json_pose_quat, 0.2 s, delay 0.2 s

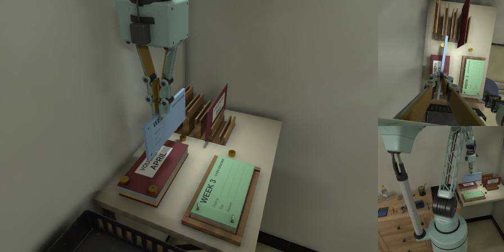R 697 -397 204, 0 -2 -100, -100 2 0, 7. Camera 423 61 510, 33 -76 -57, -92 -40 1
{"arm": {"position": [0.697, -0.397, 0.204], "rotation": [0.005, 0.699, -0.715, 0.006], "gripper": 0.007}}

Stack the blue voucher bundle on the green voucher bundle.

{"arm": {"position": [0.634, -0.357, 0.194], "rotation": [0.036, 0.506, -0.860, -0.062], "gripper": 0.000}}
